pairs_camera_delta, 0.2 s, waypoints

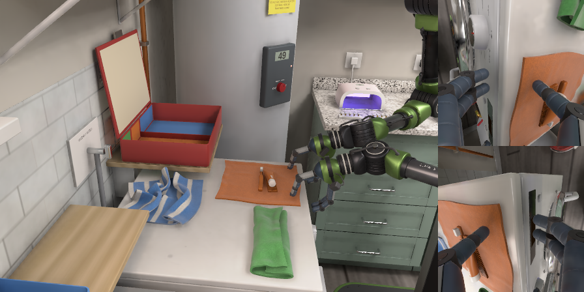R 278 88 1300, -53 74 42, 84 53 12, 62, tips 0 -40 145, 12 39 146, -12 39 146. L 258 159 1146, -53 74 42, -84 -54 -13, 61, tips 0 40 145, 12 -39 146, -12 -38 146. Base. Camera 628, 1 -91 -42

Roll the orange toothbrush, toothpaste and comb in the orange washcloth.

R: position x=-1 y=+6 z=+3 rotation rx=+0.0 ry=+0.0 rz=+0.0 grip=+1 thumb thumb_x=+0 thumb_y=+0 thumb_z=+0 index index_x=+0 index_y=+0 index_z=+0 middle middle_x=+0 middle_y=+1 middle_z=+0 | L: position x=-1 y=+6 z=+3 grip=+1 thumb thumb_x=+0 thumb_y=+0 thumb_z=+0 index index_x=+0 index_y=+0 index_z=+0 middle middle_x=+0 middle_y=+0 middle_z=+0 | base forward=+0 left=+0 turn_left=+0.0
